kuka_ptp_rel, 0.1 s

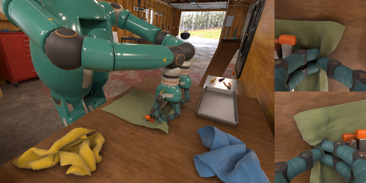R joints 73 27 -65 73 70 -87 -123, 506 -57 814, 0 0 -100, -100 -2 0, 0, tips 0 -5 140, 12 8 144, -12 7 143. L joints 69 30 -61 76 -113 88 57, 507 81 815, 1 0 -100, 100 2 1, 0, tips 0 4 140, 12 -8 144, -12 -8 143. Torso joints 484. Base. Camera 655 -511 1138, -47 78 -41, 85 53 3

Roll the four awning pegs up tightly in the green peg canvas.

R: PTP_REL {A1 -0.12, A2 0.04, A3 -0.05, A4 0.21, A5 -0.08, A6 0.05, A7 0.15}
R: SET_middle({middle_x 0.0, middle_y -1.2, middle_z 0.1})
L: PTP_REL {A1 -0.18, A2 0.13, A3 -0.05, A4 0.34, A5 -0.08, A6 -0.06, A7 0.17}
L: SET_middle({middle_x 0.0, middle_y 1.3, middle_z -0.3})
